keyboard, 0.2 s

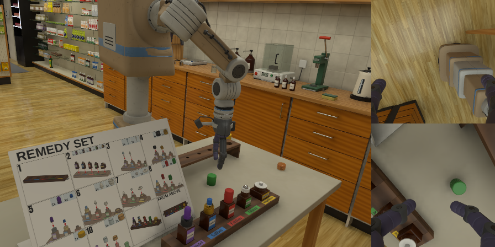R 132 424 881, 0 100 0, -10 0 100, 47, tips 0 -32 146, 0 32 146. L -46 129 1778, 0 100 0, 47 0 -88, 126, tips 0 75 146, 0 -74 147. Base. Camera 547, 2 33 94, 100 -6 0

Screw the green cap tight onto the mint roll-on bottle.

R> a3 f10 w21 q24
